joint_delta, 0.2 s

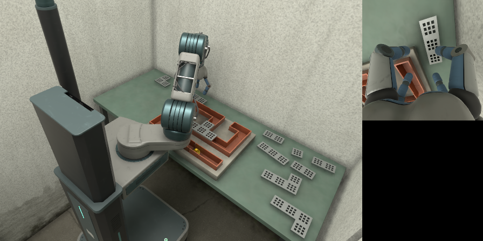R joints 47 -72 38 81 0 61 92, 584 78 89, -1 0 -100, 41 -91 0, 87, tips 0 -53 157, 53 0 158, 0 53 158, -53 0 157. Torso joints 564. Base. Camera -384 -527 857, 61 43 -66, 62 -78 6

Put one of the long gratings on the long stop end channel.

R433558581422504492385501t500501500i500500500m500500500r500500500 B500500500
